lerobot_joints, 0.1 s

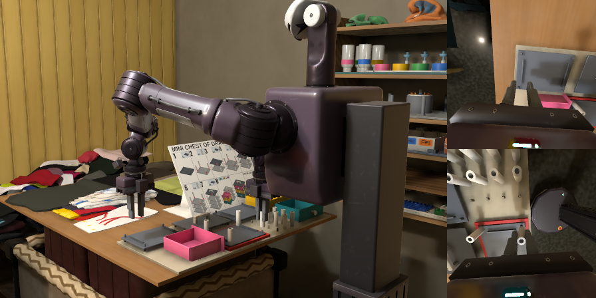R joints 105 37 -120 125 -66 -2 85, 355 -134 78, 0 0 -100, -100 0 0, 15. L joints 109 30 -126 81 -66 20 -40, 566 216 117, 0 0 -100, 0 -100 0, 22. Torso joints 784. Base. Camera -620 990 554, 71 -69 -17, -70 -72 0
{"right_j1.pos": 104.6, "right_j2.pos": 37.4, "right_j3.pos": -119.9, "right_j4.pos": 125.4, "right_j5.pos": -66.2, "right_j6.pos": -2.3, "right_j7.pos": 84.6, "right_grip.pos": 14, "left_j1.pos": 108.8, "left_j2.pos": 29.7, "left_j3.pos": -126.5, "left_j4.pos": 80.5, "left_j5.pos": -65.9, "left_j6.pos": 20.1, "left_j7.pos": -40.3, "left_grip.pos": 20, "t1.pos": 784.3, "forward.pos": 0.0, "left.pos": 0.0, "turn_left.pos": 0.0}

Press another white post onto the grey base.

{"right_j1.pos": 103.8, "right_j2.pos": 37.1, "right_j3.pos": -120.2, "right_j4.pos": 124.9, "right_j5.pos": -65.7, "right_j6.pos": -3.0, "right_j7.pos": 84.4, "right_grip.pos": 0, "left_j1.pos": 108.8, "left_j2.pos": 29.7, "left_j3.pos": -126.5, "left_j4.pos": 80.5, "left_j5.pos": -65.9, "left_j6.pos": 20.1, "left_j7.pos": -40.3, "left_grip.pos": 20, "t1.pos": 784.3, "forward.pos": 0.0, "left.pos": 0.0, "turn_left.pos": 0.0}
